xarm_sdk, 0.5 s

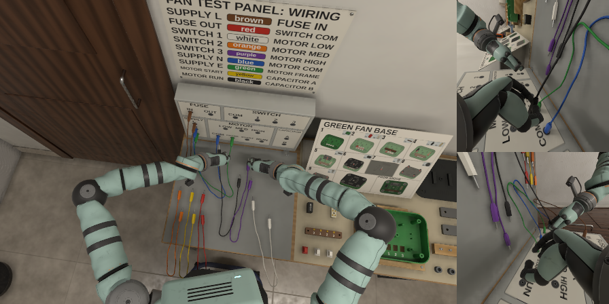R 605 -71 86, 64 4 -76, -7 100 0, 10, tips 14 23 90, 14 56 91, 5 37 62. L 606 79 94, 64 7 -77, -10 99 0, 1, tips 15 -29 90, 15 -48 92, 6 -38 52. Base. Camera 223 -11 1146, 35 5 -93, 14 -99 0
right.set_servo_cartesian([605.3, -70.8, 86.3, -179.9, 40.1, -176.0])
right.set_gripper_position(108)
right.move_thumb(14.5, 23.5, 90.2)
right.move_index(14.4, 55.9, 91.4)
right.move_middle(5.1, 36.7, 62.0)
left.set_servo_cartesian([606.4, 79.3, 94.4, -179.9, 40.1, -174.0])
left.set_gripper_position(10)
left.move_thumb(14.9, -29.2, 90.4)
left.move_index(15.3, -47.6, 91.7)
left.move_middle(5.7, -38.0, 52.1)
base.move(0.0, 0.0, 0.0)

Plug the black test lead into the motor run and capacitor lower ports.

right.set_servo_cartesian([605.1, -33.8, 61.1, -179.8, 40.1, -176.0])
right.move_thumb(14.1, 23.7, 90.3)
right.move_index(14.2, 56.6, 91.1)
right.move_middle(5.6, 36.9, 62.4)
left.set_servo_cartesian([603.8, 125.1, 125.7, -180.0, 39.8, -174.0])
left.set_gripper_position(0)
left.move_thumb(16.9, -47.4, 79.2)
left.move_index(19.1, -30.0, 79.6)
left.move_middle(5.7, -38.0, 52.0)
